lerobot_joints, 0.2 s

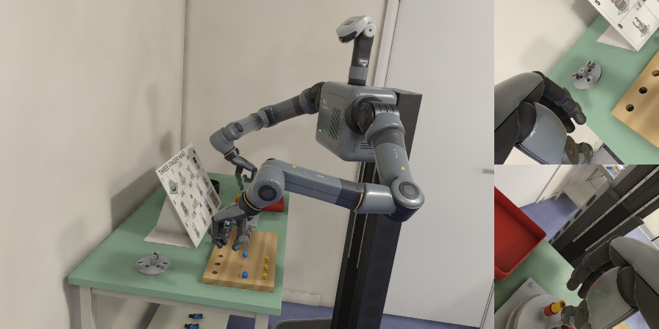R joints 37 56 -52 113 102 -100 -111, 377 -165 135, -4 9 -100, -98 18 6, 19, tips 16 29 123, 25 65 124, 6 65 125, -13 40 66. L joints 1 54 0 108 70 -66 -23, 528 376 172, 0 0 -100, -81 59 0, 23, tips 16 -27 124, 25 -67 125, 6 -66 125, -13 -40 67. Torso joints 759. Base. Camera 692 1313 679, -20 -94 -29, -98 18 8
{"right_j1.pos": 37.5, "right_j2.pos": 55.6, "right_j3.pos": -51.8, "right_j4.pos": 112.8, "right_j5.pos": 102.2, "right_j6.pos": -100.1, "right_j7.pos": -110.9, "right_grip.pos": 20, "right_thumb_x.pos": 16.5, "right_thumb_y.pos": 28.8, "right_thumb_z.pos": 123.5, "right_index_x.pos": 25.1, "right_index_y.pos": 64.6, "right_index_z.pos": 124.5, "right_middle_x.pos": 5.6, "right_middle_y.pos": 64.7, "right_middle_z.pos": 124.6, "right_ring_x.pos": -13.1, "right_ring_y.pos": 40.4, "right_ring_z.pos": 66.5, "left_j1.pos": 0.7, "left_j2.pos": 54.2, "left_j3.pos": -0.2, "left_j4.pos": 107.8, "left_j5.pos": 69.5, "left_j6.pos": -66.5, "left_j7.pos": -23.0, "left_grip.pos": 24, "left_thumb_x.pos": 16.4, "left_thumb_y.pos": -27.1, "left_thumb_z.pos": 123.6, "left_index_x.pos": 25.3, "left_index_y.pos": -66.7, "left_index_z.pos": 124.6, "left_middle_x.pos": 5.6, "left_middle_y.pos": -66.5, "left_middle_z.pos": 124.5, "left_ring_x.pos": -13.1, "left_ring_y.pos": -40.3, "left_ring_z.pos": 66.8, "t1.pos": 759.3, "forward.pos": 0.0, "left.pos": 0.0, "turn_left.pos": 0.0}

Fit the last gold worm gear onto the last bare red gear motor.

{"right_j1.pos": 37.7, "right_j2.pos": 55.9, "right_j3.pos": -51.3, "right_j4.pos": 113.2, "right_j5.pos": 102.7, "right_j6.pos": -100.4, "right_j7.pos": -110.5, "right_grip.pos": 24, "right_thumb_x.pos": 16.5, "right_thumb_y.pos": 26.8, "right_thumb_z.pos": 123.5, "right_index_x.pos": 25.1, "right_index_y.pos": 67.6, "right_index_z.pos": 124.5, "right_middle_x.pos": 5.6, "right_middle_y.pos": 66.7, "right_middle_z.pos": 124.6, "right_ring_x.pos": -13.2, "right_ring_y.pos": 40.4, "right_ring_z.pos": 66.7, "left_j1.pos": 0.6, "left_j2.pos": 54.2, "left_j3.pos": -0.1, "left_j4.pos": 107.8, "left_j5.pos": 69.5, "left_j6.pos": -66.5, "left_j7.pos": -23.0, "left_grip.pos": 24, "left_thumb_x.pos": 16.5, "left_thumb_y.pos": -26.7, "left_thumb_z.pos": 123.6, "left_index_x.pos": 25.4, "left_index_y.pos": -66.8, "left_index_z.pos": 124.6, "left_middle_x.pos": 5.6, "left_middle_y.pos": -66.5, "left_middle_z.pos": 124.5, "left_ring_x.pos": -13.2, "left_ring_y.pos": -40.2, "left_ring_z.pos": 66.0, "t1.pos": 759.3, "forward.pos": 0.0, "left.pos": 0.0, "turn_left.pos": 0.0}
